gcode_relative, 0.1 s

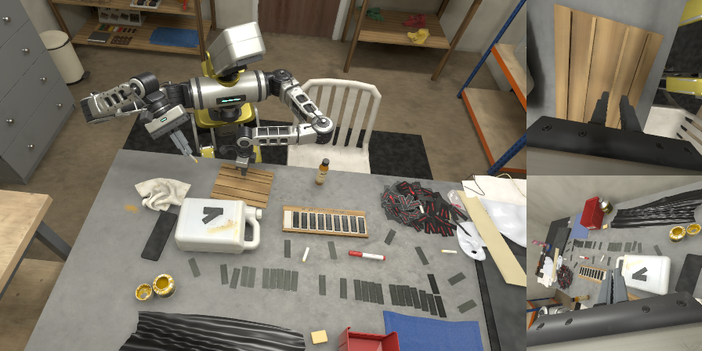R 461 -192 1133, 61 37 -70, 12 -91 -39, 1. L 295 14 764, 0 0 -100, -90 43 1, 21. Base. Camera 1090 -158 1848, -56 18 -81, 25 97 4

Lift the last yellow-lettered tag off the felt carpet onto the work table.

T1 G91 G1 X0.0 Y0.0 Z0.0 A0.0 B0.0 C0.0 S0.2
